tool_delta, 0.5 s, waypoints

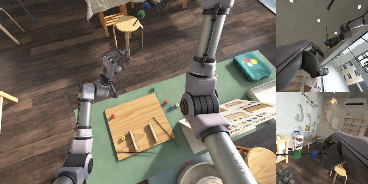R 34 273 462, -66 75 7, -46 -48 74, 0, tips 15 39 108, 21 51 109, 5 44 68, -12 41 59, -27 39 54. L -46 462 401, 76 -9 65, 16 98 -6, 23, tips 15 -20 124, 23 -73 126, 5 -44 74, -11 -40 66, -27 -38 59. Base. Head 0 65. Camera 806, 0 90 43, 100 0 0

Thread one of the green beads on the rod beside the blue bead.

R500500500500500500501t502506497i500497499m500500500r500500500l500499499 L500500500500501500501t500500500i500500500m500500500r500500499l500500499 B518514529 E504501
